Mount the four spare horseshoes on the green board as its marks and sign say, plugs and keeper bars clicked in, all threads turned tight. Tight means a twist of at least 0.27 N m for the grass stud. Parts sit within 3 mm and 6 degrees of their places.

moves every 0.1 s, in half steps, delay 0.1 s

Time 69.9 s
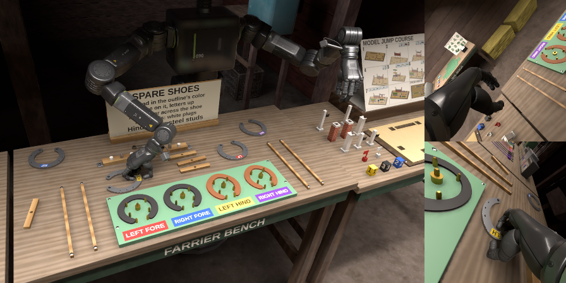C536 R448733496499600500404499472018t517524607i517570607m506544574r490540567l479539560e412647534 L636656548500600500493500600034t515478625i523429625m507428626r490460566l479461560e627659629

Ri500495500
Rt500502500i501495500
Ri501495500
Rt500497500i501495500
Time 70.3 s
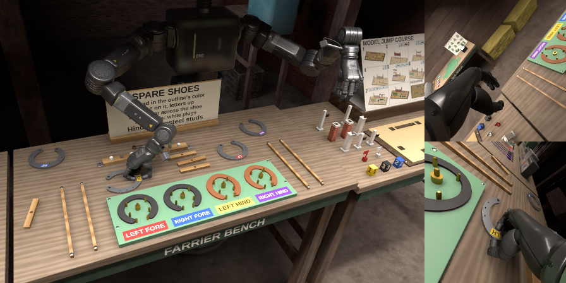C536 R448733496499600500404499472010t517528607i518564608m506544574r490540567l479539560e412647534 L636656548500600500493500600034t515478625i523429625m507428626r490460566l479461560e627659629

Rt500498500i499500500
Rt500509496i501491495m500500498r500500498l500500498
Rt502520491i503483490m500500497r500500497l500500497
Rt503526486i505478484m500500497r500500497l501500497
Rm500500497r500500497l501501497
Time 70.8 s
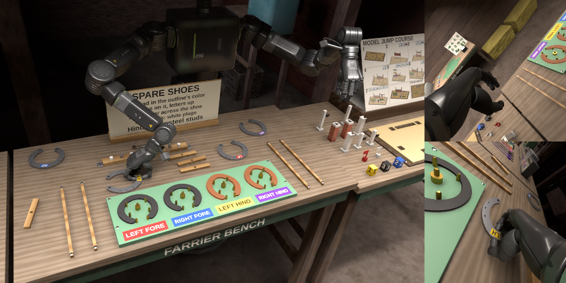C536 R448733496499600500404499472008t518529606i520562608m506544572r490540564l478539558e412647534 L636656548500600500493500600034t515478625i523429625m507428626r490460566l479461560e627659629

Rt503526485i504476483m500500497r500500497
Rm500500497r500500497l500500498
Rt503525485m500500497r500500497l500500498
Ri506475482m500500497l500500498
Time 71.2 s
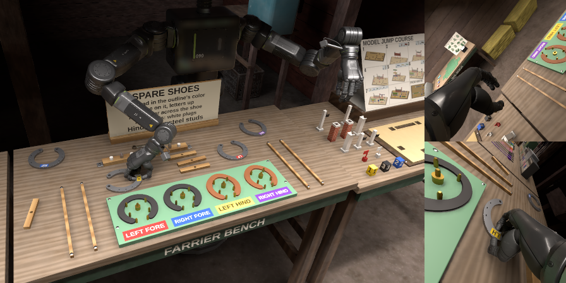C536 R448733496499600500404499472007t518531607i518562608m506544568r490540561l479540555e412647534 L636656548500600500493500600034t515478625i523429625m507428626r490460566l479461560e627659629

R497498503500500498500m500500497r500501497l500501498
R498496502501500496500
R498490502502500490500m500501497r500501498l500501498
R496482499504502484500
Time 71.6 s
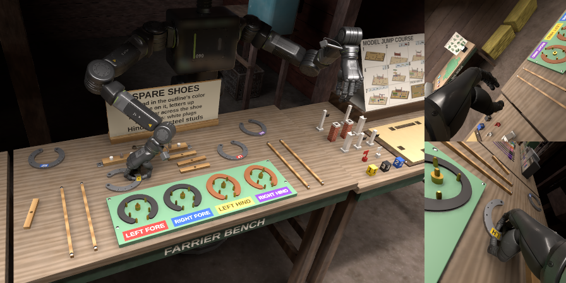C536 R448733496501600501404501471007t519531607i518562608m506544565r490541558l478541552e411647534 L636656548500600500493500600034t515478625i523429625m507428626r490460566l479461560e627659629

R496474501507502479500
R492466498509500471500r499501499
R488460497510500463500
R482454496512500458500
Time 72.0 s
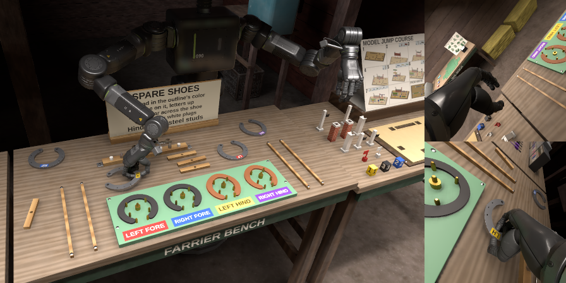C536 R448728496517598505406518472008t519531607i518562608m506545563r490542556l478541551e405644538 L636656548500600500493500600034t515478625i523429625m507428626r490460566l479461560e627659629

R482450498512500456500
R486446497509500469500
R494442499e480474516
R504436501500496498500
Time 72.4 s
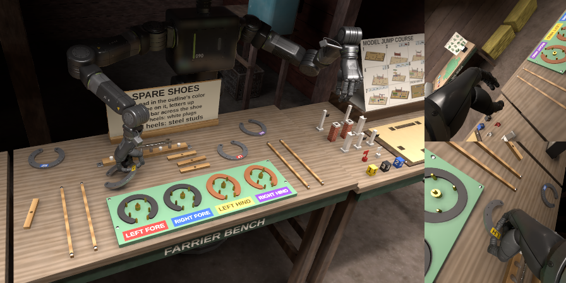C536 R446718496540591512413542475007t519532607i518563609m506545563r490542556l478542551e393640546 L635656548500600500493500600034t515478625i523429625m507428626r490460566l479461560e627659629

R510428500500490500500t501523486i506473479r500501499
R531426501500478502500
R555434500500466502500
R582450500500454502500
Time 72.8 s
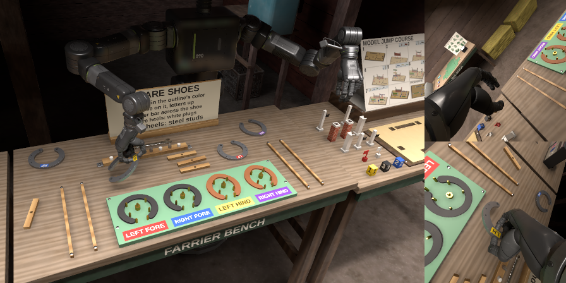C536 R450705496539591516416542466007t518532606i518563610m506545563r490543556l478542551e392635547 L635656548500600500493500600034t515478625i523429625m507428626r490460566l479461560e627659629

R599466498500444500500
R605478499500438500500
R603486499500436500500
R594492501498436500500e563498459
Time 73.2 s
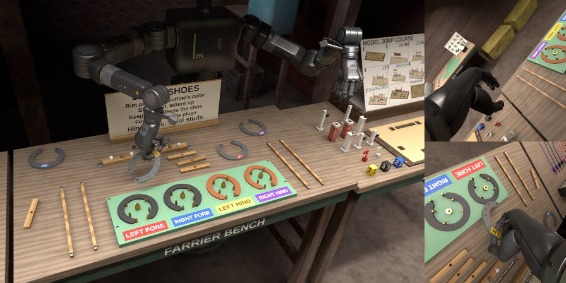C536 R469699496530590531436543437007t518532606i518563610m506545563r490543556l478542551e401635539 L636656547500600500493500600034t515478625i523429625m507428626r490460566l479461560e627659629

R590494502498436500500e562492463
R588496502498434500500t502522487i506473477
R588494502498434500500
R590496500498434500500
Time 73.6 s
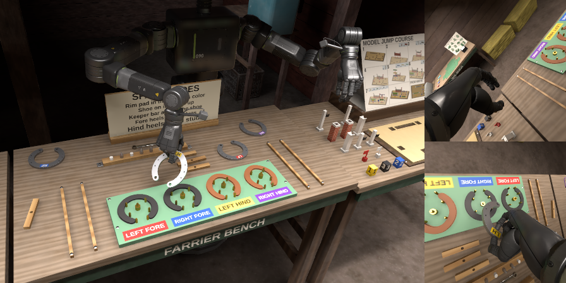C536 R487699496514590541470543415007t518532606i518563610m506545563r490543556l478542551e414634532 L636656548500600500493500600034t515478625i523429625m507428626r490460566l479461560e627659629

R596496502498436500500
R602500503498438500500
R606500504498440500500
R598506504498448500500e588506483
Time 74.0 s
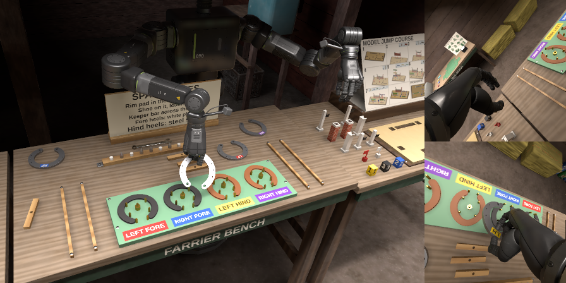C536 R506700496495590543510543410007t518532606i518563610m506545563r490543556l478542551e429636526 L636656548500600500493500600034t515478625i523429625m507428626r490460566l479461560e627659629

R587508504498456500500e583504488
R563516502498470500500e563506494
R541520501498480498500
R516512502498490498500
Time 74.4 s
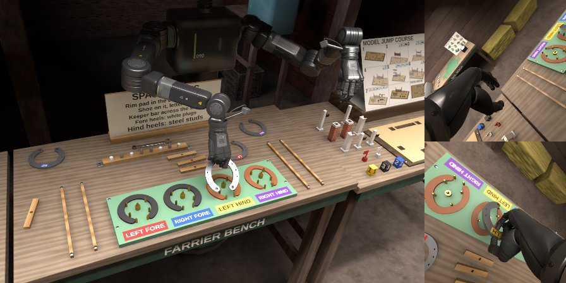C536 R522703496483590540534544417007t518532606i518563610m506545563r490543556l478542551e445637523 L636657548500600500493500600034t515478625i523429625m507428626r490460566l479461560e627659629

Rt502522488
hold
hold
R498496500496500499500
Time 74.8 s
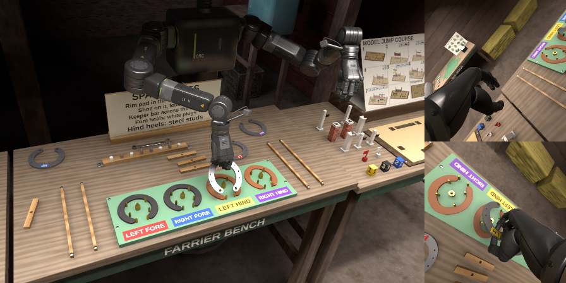C536 R523704496482590540537544418007t518532606i518563610m506545563r490543556l478542551e447638523 L636656548500600500493500600034t515478625i523429625m507428626r490460566l479461560e627659629

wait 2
R498494502
hold
Rt502522489i507473476
R496494501
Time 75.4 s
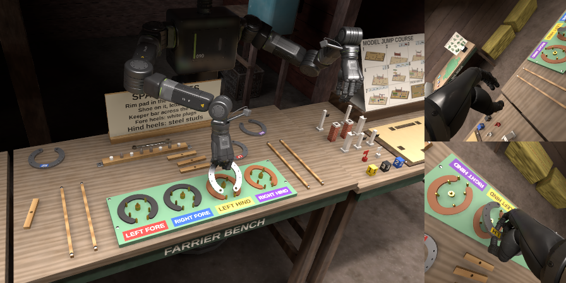C536 R523704496482590539537543417007t518532606i518563610m506545563r490543556l478542551e447638523 L636656548500600500493500600034t515478625i523429625m507428626r490460566l479461560e627659629

hold
hold
hold
R498500502499496496500
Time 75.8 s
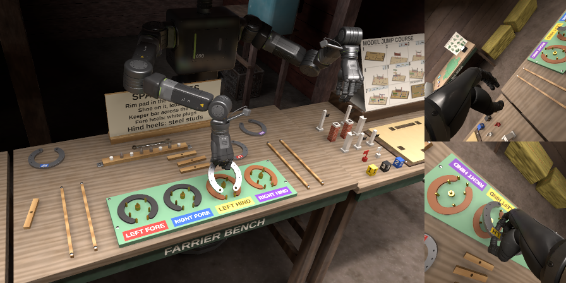C536 R523704496482590539537543417007t518532606i517563610m506545563r490543556l478542551e447638523 L636656548500600500493500600034t515478625i523429625m507428626r490460566l479461560e627659629

R499506504500492492500
R499512504502488490500
R499514504502488490500
R498518502501492494500
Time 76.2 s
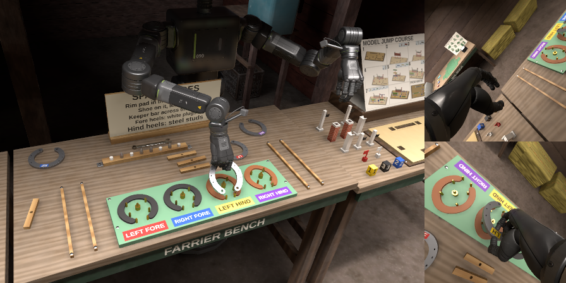C536 R523706497484591539543542420007t518532607i517563610m506545563r490543556l478542551e445640523 L636656548500600500493500600034t515478625i523429625m507428626r490460566l479461560e627659629

R498520502
R498518502
R497514503496500499500
R494514507489500495500
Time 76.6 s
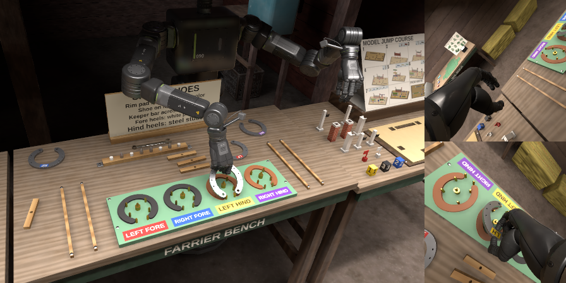C536 R523711497484591540546542422007t518531607i518562609m506545563r490543556l478542551e445643524 L636656548500600500493500600034t515478625i523429625m507428626r490460566l479461560e627659629

R493520511481500492500
R491528512476500490500
R491532514470500489500
R491536514468500487500
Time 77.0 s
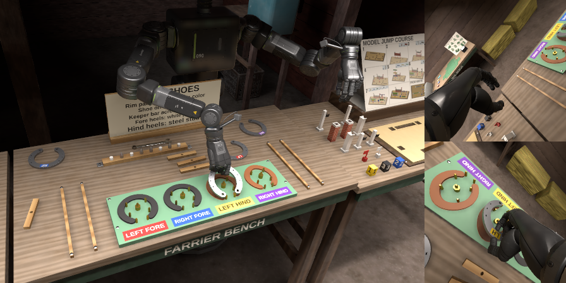C536 R522716499489596527548529417008t518531607i518562609m506545563r490543556l478542551e441645524 L636656548500600500493500600034t515478625i523429625m507428626r490460566l479461560e627659629

R493536515468500487500e473520508
R493532513472500487500
R496526509476500490500
R497520505481500492500
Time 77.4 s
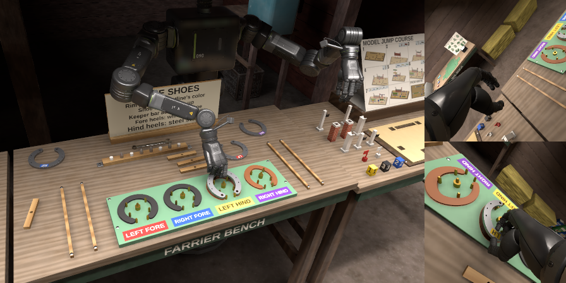C536 R521724500497600507550508414008t518531607i518562609m506545563r490543556l478542551e435649526 L636656548500600500493500600034t515478625i523429625m507428626r490460566l479461560e627659629

R497514503487500495500
R497506503
hold
hold
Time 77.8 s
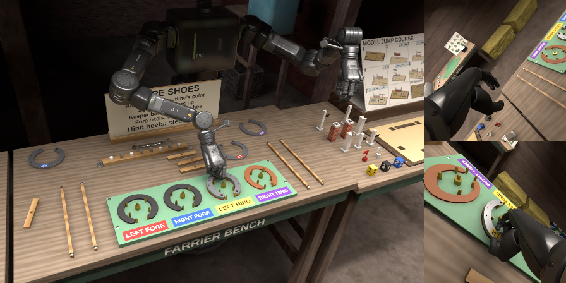C536 R521727501500600500550500413008t518530608i518562608m506545563r490543556l478542551e433653527 L636656548500600500493500600034t515478625i523429625m507428626r490460566l479461560e627659629

hold
hold
Rt501524487
R498498500
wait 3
R498498502t500513494i503485490
Rt499500500i500499500
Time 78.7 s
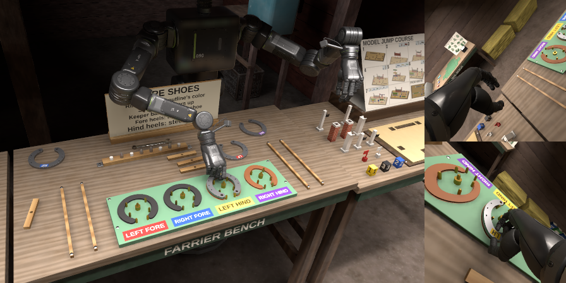C536 R521727500500600500550500413008t517530608i518561608m506545563r490543556l478542551e433653527 L636656548500600500493500600034t515478625i523429625m507428626r490460566l479461560e627659629

Rt500499500i499501500
Rt500498500i499502500
R500498502t500498500i499502499
Rt500497500i500502500
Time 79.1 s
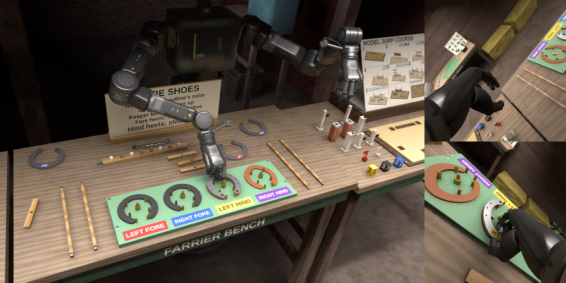C536 R521727500500600500550500413010t518529608i518563609m506545563r490543556l478542551e433653527 L636656548500600500493500600034t515478625i523429625m507428626r490460566l479461560e627659629

Rt499493500i499507499m500499504r500500503l500500502
Rt499495500m500498507r500499504l500499503
Rt499498499m500498507r500498507l501497504
Rm500500506l501498505
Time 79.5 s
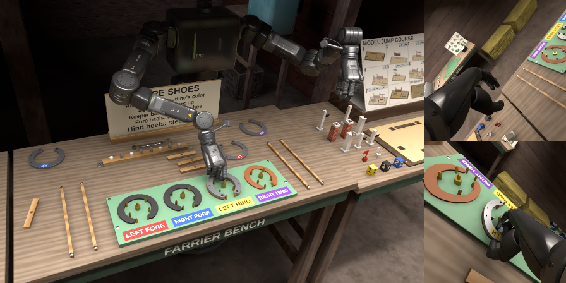C536 R521727500500600500550500413019t517523608i517569608m506543567r490542558l478541553e434653527 L636656548500600500493500600034t515478625i523429625m507428626r490460566l479461560e627659629

Rt500501499m500501504r500500504l500500503
Rm500501503r500500502l500500503
R498494502r500500502
R498484502
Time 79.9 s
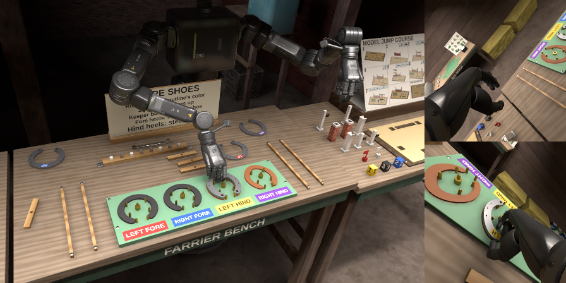C536 R521727500500600500550500413019t517523607i517571608m506543573r490541564l478539558e434653527 L636656548500600500493500600034t515478625i523429625m507428626r490460566l479461560e627659629

R498472502r500500501l501500501
R498458502
R498442500
R498424502e489458493
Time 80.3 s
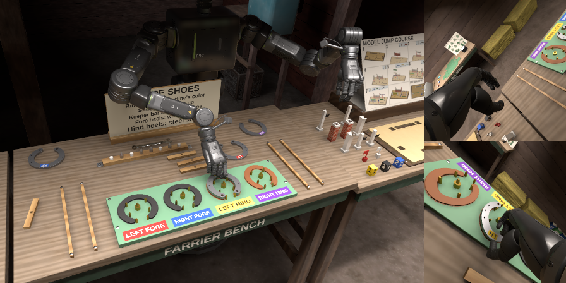C536 R521722501500600500550500413019t517523607i517571608m506544574r490541565l479539559e433651527 L636656548500600500493500600034t515478625i523429625m507428626r490460566l479461560e627659629

R498418502r500499501e491454494
R498422502e491460496
R498446502e497472497
R498474500
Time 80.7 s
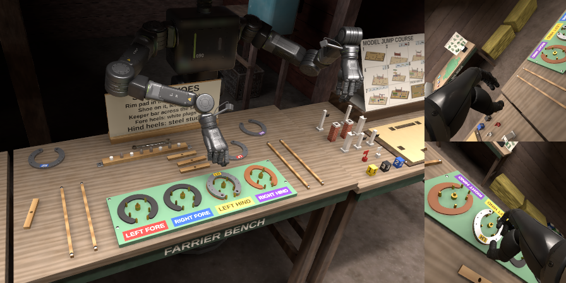C536 R521707501500600500550500413019t517523607i517571608m506544574r490540566l479539559e430643526 L636656548500600500493500600034t515478625i523429625m507428626r490460566l479461560e627659629

R498492502
hold
hold
Le505492507
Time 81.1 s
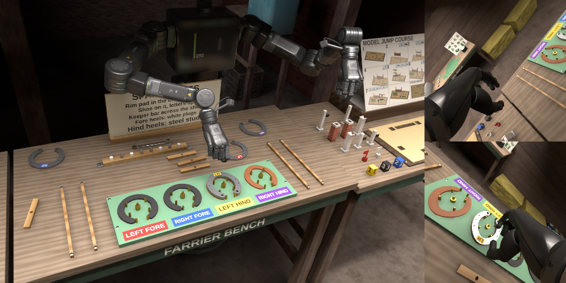C536 R521704501500600500550500413019t517523607i517571608m506544574r490540566l479539559e430641526 L636656548500600500493500600034t515478625i523429625m507428626r490460566l479461560e627659629

Le515474524
Le521460534
Le522456540
Le519454535
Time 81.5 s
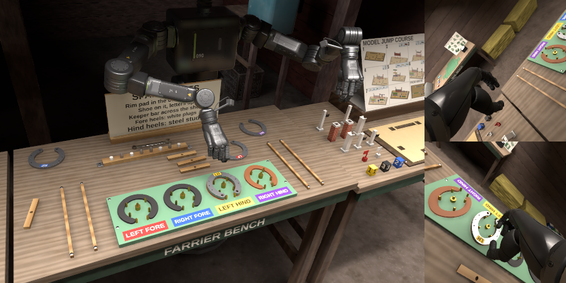C536 R521704501500600500550500413019t517523607i517571608m506544574r490540566l479539559e430641526 L636656548500600500493500600034t515478625i523429625m507428626r490460566l479461560e629655633

Le516454530
Le512456527
Le510458527
Le509458525
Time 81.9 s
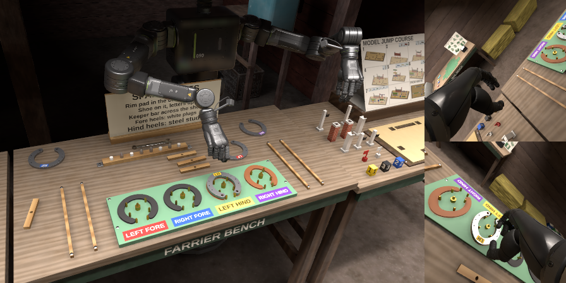C536 R521704501500600500550500413019t517523607i517571608m506544574r490540566l479539559e430641526 L636656548500600500493500600034t515478625i523429625m507428626r490460566l479461560e632646639

Le507458522
hold
hold
hold
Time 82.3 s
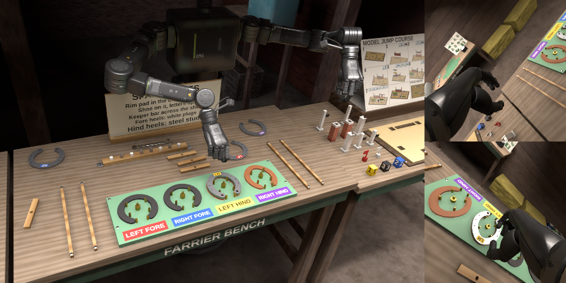C536 R521704501500600500550500413019t517523607i517571608m506544574r490540566l479539559e430641526 L636656548500600500493500600034t515478625i523429625m507428626r490460566l479461560e634638644

hold
Lt499502500i500497501m500502499
Lt499510501i498487502m499514491
Lt500522501i496475501m498525474
Lt500529499i495472498m499522461
Lt501524497i496480496m500513465
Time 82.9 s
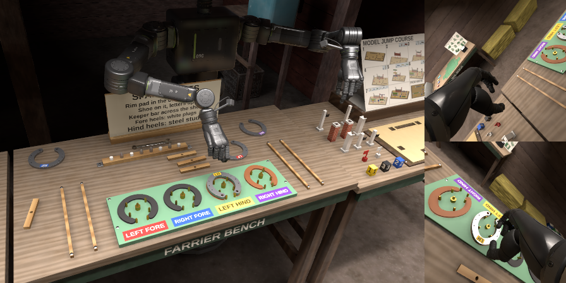C536 R521704501500600500550500413019t517523607i517571608m506544574r490540566l479539559e430641526 L636656548500600500493500600044t515488626i522415628m506444614r490460566l479461560e634638644

Lt500513497m501504477
Li497497499m501501490
Lm501500495
hold
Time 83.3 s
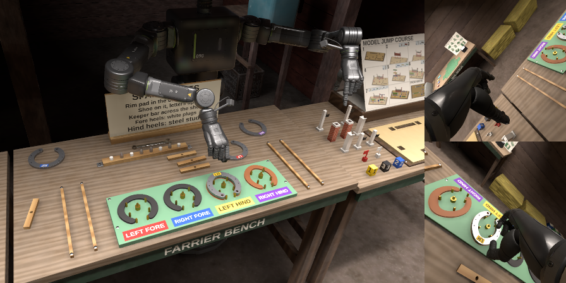C536 R521704501500600500550500413019t517523607i517571608m506544574r490540566l479539559e430641526 L636656548500600500493500600069t515511623i517398625m506457576r490460566l479461560e634638644

R498488500500498500500 L490504506500504500500t500490501i499507501m500500499
R496472499 L476514513500512500500t500485501i499514501
R490450498500498500500 L460528522500526500500t500485498i499515497
R484430496500496498500 L446540531500540500500t500488492i500512491
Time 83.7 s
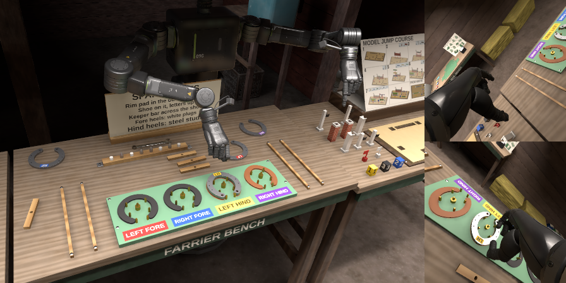C536 R521702500500600500550500414019t517523607i517571608m506544574r490540566l479539559e430640526 L634658549500600500497500600058t515503624i515403625m506457575r490460566l479461560e634639645

R470414487500492498500 L434550538500554500500t501487483i501512484
R452404479500490500500e449450515 L422558544500568500500i501511487e499508533
R433402468500490500500 L420560545500576500500t501490490i502510492
R419410461500488500500 L420560543500582500500t500498499i500499500
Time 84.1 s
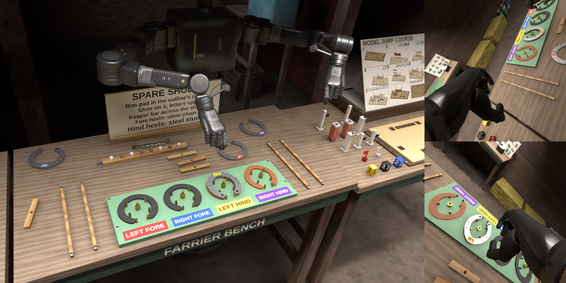C536 R516686498500600500554500416019t517523607i517571608m506544574r490540566l479539559e423633528 L622668556500600500532500595031t516486610i516422610m506457575r490460566l479461560e634641652

R409424457500486500500 L425556540502584500500t500494498i501504498m500500498r500500499l500500499
R402434451500486500500 L430554537502586500500t500496499i500504499m500500499r500500501l501500500
R399440450500486500500 L432552538500588502500i500502499m500500501l501500500
R397446450500486500500 L434552538500588502500t501498500i500502500m500500501r500500501l500500501
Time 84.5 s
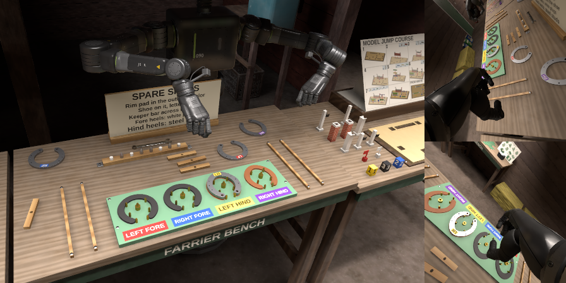C536 R499670489500600500562499421019t517523607i517571608m506544574r490540566l479539559e409627534 L607680564501600500578499562022t516479606i517427607m506457573r490460566l479461559e633645651

R400448452500488500500e456490533 L434552538500586500500t500499500i500504499m500500499r500500499l500500499
R407452456500492500500e465486529 L434552538500584500500t500502500i500502500m500499500r500500499l499500500
R422462464500494502500e475492521 L433558540502584500500t500499500i500501500m500500501l500499500e488530452
R440474474500494502500 L433562540502584500500t500499500i500499500m500500501l500500501
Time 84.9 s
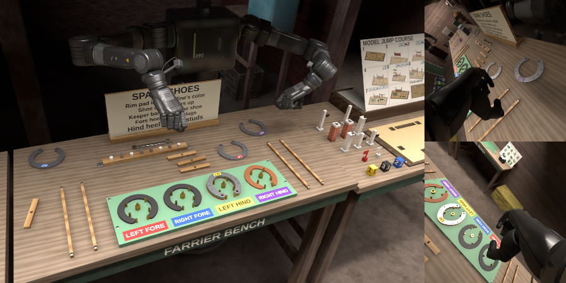C536 R479660479501600500568499426019t517523607i517571608m506544574r490540566l479539559e399625541 L594691571500600500600500507019t517478606i517431607m506456574r490460566l479461559e632652644

R463484483 L434568538500584500500i500499500
L436578537500582500500
R496496499 L443584534500574500500
L456584529500562500500
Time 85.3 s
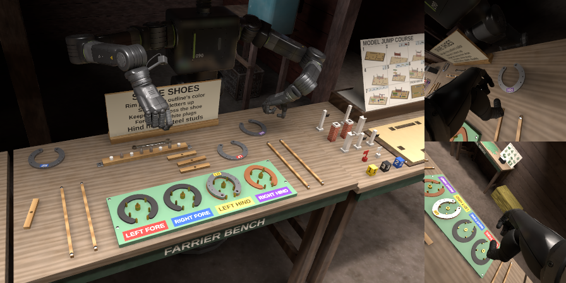C536 R470657475500600500570500428019t517523607i517571608m506544574r490540566l479539559e397625543 L581705579500600500587500451019t517477606i517430607m506456575r490460566l479461560e628659634

L471576520500548500500
L485562511500532500500
L494540507500520500500
L499518504
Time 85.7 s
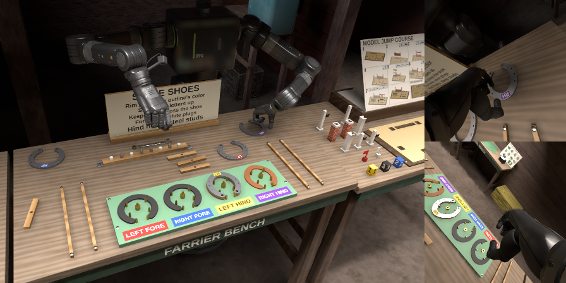C536 R470657475500600500569500428019t517523607i517571608m506544574r490540566l479539559e397625543 L574720582500600500564500423019t517477606i517429607m506456575r490460566l479461560e623667627

L500504502
hold
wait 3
R503498505
hold
